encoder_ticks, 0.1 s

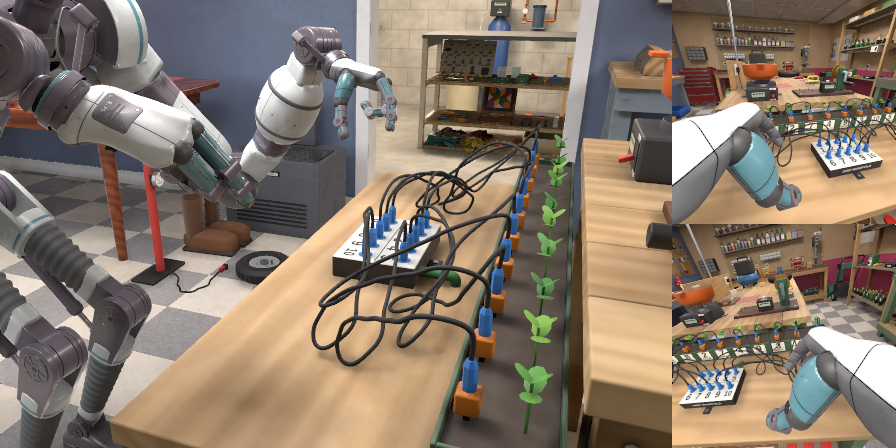R joints 61 65 -9 124 68 -65 67, 702 -296 196, 17 62 -76, 97 -25 1, 50, tips 21 9 154, 21 106 155, 9 55 93. L joints 58 27 8 126 50 -87 34, 712 241 162, 23 -55 -80, -97 -7 -23, 50, tips 21 -10 153, 22 -106 155, 9 -54 92. Torso joints 284. Base. Camera 1084 -857 409, -35 86 -37, 93 37 0
2738,2784,1949,3458,2824,1304,2810,50,21,9,154,21,106,155,9,55,93,2705,2350,2138,3485,2612,1057,2433,50,21,-10,153,22,-106,155,9,-54,92,284,0,0,2048

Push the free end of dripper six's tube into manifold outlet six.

2738,2784,1949,3458,2823,1304,2809,50,22,9,153,21,106,155,9,55,92,2728,2352,2152,3487,2601,985,2528,50,21,-10,153,22,-106,154,9,-54,92,284,0,0,2048
